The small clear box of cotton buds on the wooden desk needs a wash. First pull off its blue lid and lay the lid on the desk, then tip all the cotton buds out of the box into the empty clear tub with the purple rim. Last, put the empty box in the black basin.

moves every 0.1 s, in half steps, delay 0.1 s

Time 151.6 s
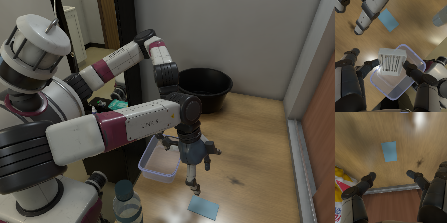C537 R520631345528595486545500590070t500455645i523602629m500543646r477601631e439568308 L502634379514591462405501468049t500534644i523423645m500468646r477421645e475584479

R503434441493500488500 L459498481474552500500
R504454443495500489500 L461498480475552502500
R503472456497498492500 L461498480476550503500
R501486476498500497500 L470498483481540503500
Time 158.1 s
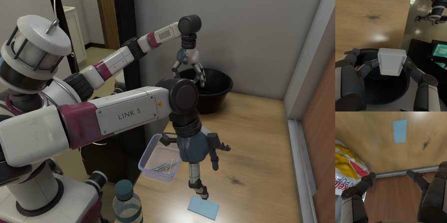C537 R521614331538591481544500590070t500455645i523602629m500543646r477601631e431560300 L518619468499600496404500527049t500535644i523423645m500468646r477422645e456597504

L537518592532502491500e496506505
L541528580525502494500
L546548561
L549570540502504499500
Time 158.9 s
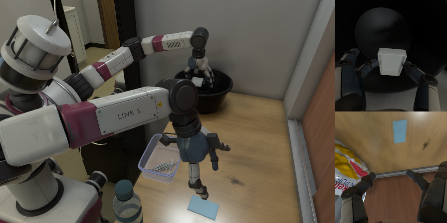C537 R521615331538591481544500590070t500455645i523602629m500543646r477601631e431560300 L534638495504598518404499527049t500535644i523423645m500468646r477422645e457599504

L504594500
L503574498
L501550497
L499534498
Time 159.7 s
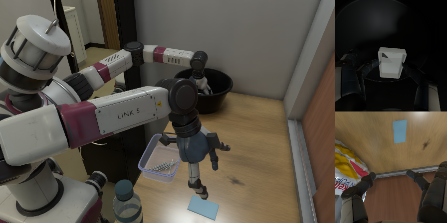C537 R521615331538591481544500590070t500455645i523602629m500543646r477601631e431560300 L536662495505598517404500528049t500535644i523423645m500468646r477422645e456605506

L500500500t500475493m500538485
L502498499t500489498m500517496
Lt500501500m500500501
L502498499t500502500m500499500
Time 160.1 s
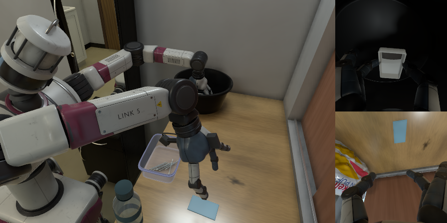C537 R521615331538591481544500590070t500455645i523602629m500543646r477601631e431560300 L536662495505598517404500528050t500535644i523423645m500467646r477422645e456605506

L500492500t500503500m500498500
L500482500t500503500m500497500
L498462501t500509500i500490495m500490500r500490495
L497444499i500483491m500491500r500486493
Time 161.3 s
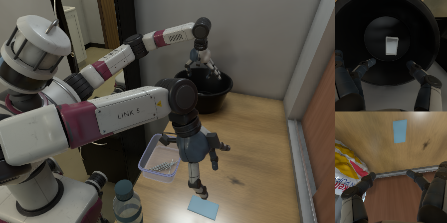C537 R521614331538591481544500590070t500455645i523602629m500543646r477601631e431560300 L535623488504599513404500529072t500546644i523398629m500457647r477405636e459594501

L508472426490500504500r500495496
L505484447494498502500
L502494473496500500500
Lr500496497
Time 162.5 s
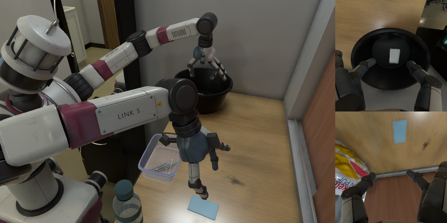C537 R521615331538591481544500590070t500455645i523602629m500543646r477601631e431560300 L536618475502600507404500529072t500546644i523398629m500457647r477398629e464588495

hold
hold
hold
hold
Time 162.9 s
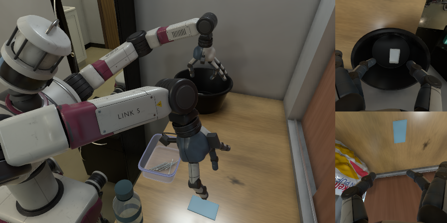C537 R521615331538591481544500590070t500455645i523602629m500543646r477601631e431560300 L536618475502600507404500529072t500546644i523398629m500457647r477398629e464588495

done
